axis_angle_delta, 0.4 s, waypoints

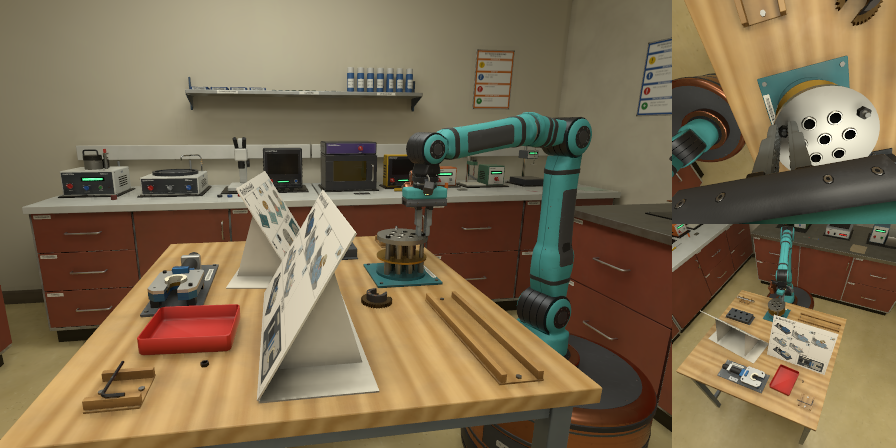R 513 312 985, 0 0 -100, 96 28 0, 12. Base. Camera 587 1414 1262, 15 -96 -23, -99 -15 0

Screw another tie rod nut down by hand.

position: 0.1 0.1 0.0; rotation: 0.00 0.00 -1.00 58.3; gripper: 0.0
base: 0.0 0.0 0.0
